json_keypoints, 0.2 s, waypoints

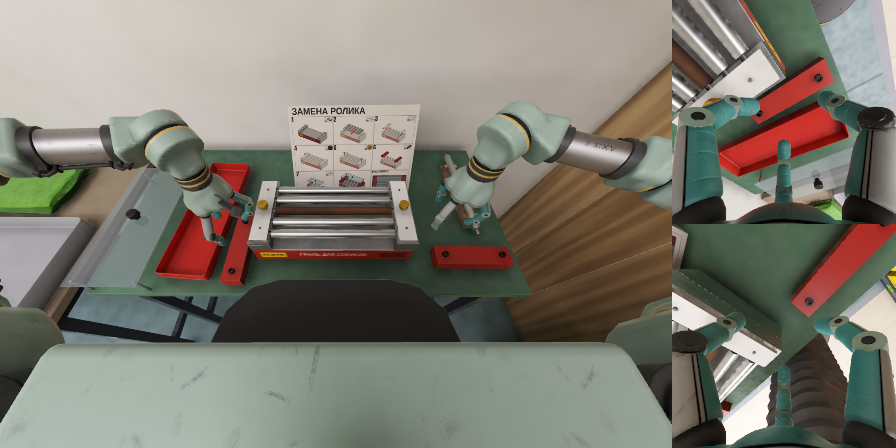R 418 -286 191, -1 0 -100, -99 -15 1, 85, tips 0 -56 147, 41 23 146, -42 24 147. L 397 265 191, 0 0 -100, -100 7 0, 72, tips 0 51 147, 34 -19 141, -36 -21 144. Base. Head 0 57. Camera 95 0 658, 54 0 -84, 0 -100 0
{"right": {"points": [418.9, -286.8, 311.0, 470.1, -278.3, 190.7, 366.3, -294.5, 191.3], "thumb": [0.0, -56.2, 146.8], "index": [40.9, 23.4, 146.4], "middle": [-41.9, 24.0, 146.7]}, "left": {"points": [397.4, 265.5, 310.8, 351.2, 268.4, 190.9, 442.7, 262.0, 190.6], "thumb": [0.0, 50.9, 146.8], "index": [33.6, -19.4, 141.3], "middle": [-36.4, -21.1, 144.0]}, "base": [0.0, 0.0, 0.000], "head": [-0.001, 0.999]}

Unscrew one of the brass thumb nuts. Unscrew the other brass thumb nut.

{"right": {"points": [443.0, -257.3, 310.7, 468.3, -281.5, 190.6, 416.4, -233.3, 190.8], "thumb": [0.0, -40.2, 141.7], "index": [23.8, 14.3, 132.2], "middle": [-24.7, 13.7, 132.3]}, "left": {"points": [441.3, 241.9, 310.2, 408.4, 245.3, 190.1, 474.4, 238.2, 190.2], "thumb": [0.0, 33.0, 134.8], "index": [24.6, -14.4, 133.3], "middle": [-26.7, -15.2, 132.9]}, "base": [-0.1, 0.2, 0.000], "head": [-0.013, 0.987]}
